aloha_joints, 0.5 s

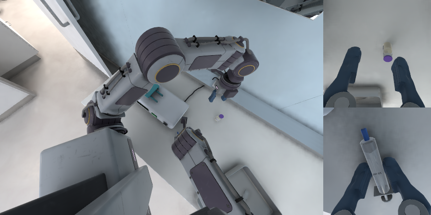R joints 125 -12 68 103 54 -27 125, 276 52 23, 0 0 -100, 99 -15 0, 16. L joints 136 -1 -1 70 -28 -66 -80, 487 164 134, -4 -16 -99, 97 -25 0, 42. Torso joints 591. Base. Camera 180 52 568, 13 34 -93, 94 -35 0
[2.381, -0.013, -0.026, 1.227, -0.480, -1.154, -1.391, 0.58, 2.174, -0.201, 1.195, 1.795, 0.947, -0.469, 2.188, 0.22, 0.591, 0.000, 0.000, 0.000]

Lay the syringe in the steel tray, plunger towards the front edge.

[2.381, -0.013, -0.026, 1.227, -0.481, -1.154, -1.391, 0.58, 2.251, 0.085, 1.189, 1.970, 1.015, -0.508, 2.289, 0.14, 0.591, 0.000, 0.000, 0.000]
